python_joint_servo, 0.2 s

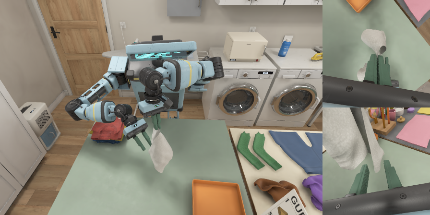R joints 97 40 -71 124 43 -55 44, 529 -23 193, 62 61 -49, 71 -71 0, 31. L joints 152 6 -104 68 115 -96 91, 546 32 342, 16 10 -98, 54 -84 0, 2. Torso joints 415. Base. Camera 1082 93 869, -78 -6 -62, -7 100 -1
right.servo_j([1.693, 0.690, -1.240, 2.166, 0.744, -0.966, 0.773])
right.gripper.move(0.031)
left.servo_j([2.647, 0.110, -1.807, 1.182, 2.016, -1.676, 1.583])
left.gripper.move(0.002)
torso.move(0.415)
base.move(0.000, 0.000, 0.000)

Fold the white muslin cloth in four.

right.servo_j([1.679, 0.652, -1.251, 2.118, 0.717, -0.952, 0.766])
left.servo_j([2.647, 0.111, -1.807, 1.183, 2.016, -1.676, 1.585])
left.gripper.move(0.001)
